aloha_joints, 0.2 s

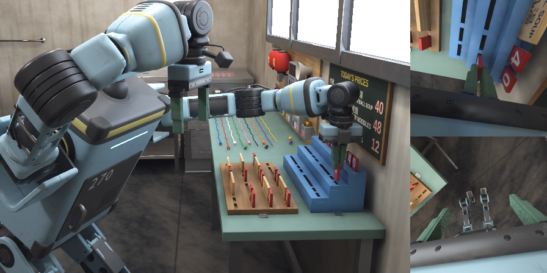R joints 160 30 -86 98 -53 107 -105, 415 -120 333, 0 0 -100, 0 -100 0, 110. L joints 126 31 -80 50 85 -101 -46, 671 329 123, 0 0 -100, 90 43 0, 7. Torso joints 335. Base. Camera 795 -901 541, -39 88 -27, 91 41 -1
[2.192, 0.541, -1.394, 0.874, 1.476, -1.767, -0.803, 0.06, 2.785, 0.523, -1.500, 1.706, -0.930, 1.860, -1.840, 1.00, 0.335, 0.000, 0.000, 0.000]

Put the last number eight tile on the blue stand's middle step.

[2.181, 0.545, -1.392, 0.882, 1.473, -1.758, -0.799, 0.00, 2.785, 0.523, -1.500, 1.707, -0.930, 1.860, -1.840, 1.00, 0.335, 0.000, 0.000, 0.000]
